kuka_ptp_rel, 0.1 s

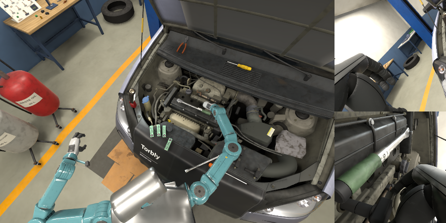R joints 95 60 -93 59 101 -26 -74, 706 -537 880, 52 -51 -69, 65 75 -6, 37, tips 11 9 124, 15 77 125, 6 45 63. L joints -24 90 69 133 65 -65 48, 500 361 1120, 50 0 -86, -87 0 -50, 46, tips 15 -16 124, 21 -77 125, 4 -77 125. Torso joints 205. Base. Camera 102 -139 2006, 48 -3 -88, -19 -98 -7

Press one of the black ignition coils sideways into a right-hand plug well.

R: PTP_REL {A1 0.11, A2 0.14, A3 -0.06, A4 0.34, A5 -0.38, A6 0.01, A7 0.42}
R: GRIP(22.0)
L: PTP_REL {A1 0.04, A2 -0.19, A3 0.04, A4 0.03, A5 0.08, A6 -0.01, A7 -0.16}
L: GRIP(45.8)
